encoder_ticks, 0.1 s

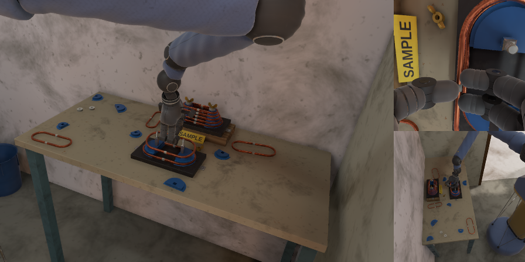R joints 81 84 -112 115 -49 -25 -47, 574 -607 70, 28 -9 -96, -90 31 -29, 0, tips 0 -12 158, 15 10 159, -15 10 159. Torso joints 841. Base. Camera -435 -689 702, 86 0 -51, 5 -99 9
2970,3001,779,3354,1485,1759,1509,0,0,-12,158,15,10,159,-15,10,159,841,0,0,2048

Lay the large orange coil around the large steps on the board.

3007,2957,750,3298,1415,1849,1534,0,0,2,148,15,-3,152,-15,-4,152,841,0,0,2047
